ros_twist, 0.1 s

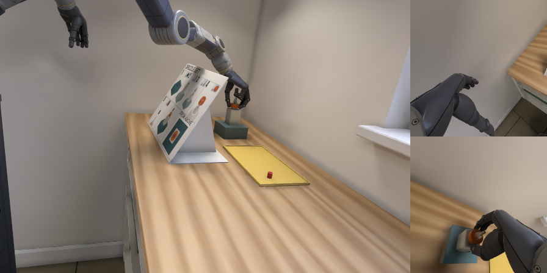R 675 -339 971, 1 1 -100, 44 -90 0, 29, tips 14 24 124, 24 68 125, 6 67 125, -10 41 57, -22 40 52. L 386 200 1131, 0 -1 -100, -91 -42 0, 96, tips 15 12 123, 21 -106 124, 4 -106 125, -13 -107 122, -28 -104 102. Base. Camera -421 -699 1184, 88 38 -30, 43 -90 12

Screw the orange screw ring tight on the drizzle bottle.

right_twist: {linear: {x: 0.010, y: 0.005, z: -0.007}, angular: {x: -0.03, y: 0.03, z: 0.62}}
right_gripper: {position: 0.031}
right_thumb: {thumb_x: -0.001, thumb_y: -0.022, thumb_z: 0.000}
right_index: {index_x: 0.001, index_y: 0.012, index_z: 0.000}
right_middle: {middle_x: 0.000, middle_y: 0.011, middle_z: 0.000}
right_ring: {ring_x: 0.000, ring_y: 0.000, ring_z: 0.000}
right_little: {little_x: 0.000, little_y: 0.000, little_z: 0.000}
left_twist: {linear: {x: 0.000, y: 0.000, z: 0.000}, angular: {x: 0.00, y: 0.00, z: 0.00}}
left_gripper: {position: 0.096}
left_thumb: {thumb_x: 0.000, thumb_y: 0.000, thumb_z: 0.000}
left_index: {index_x: 0.000, index_y: 0.000, index_z: 0.000}
left_middle: {middle_x: 0.000, middle_y: 0.000, middle_z: 0.000}
left_ring: {ring_x: 0.000, ring_y: 0.000, ring_z: 0.000}
left_little: {little_x: 0.000, little_y: 0.000, little_z: 0.000}
cmd_vel: {linear: {x: 0.000, y: 0.000}, angular: {z: 0.00}}
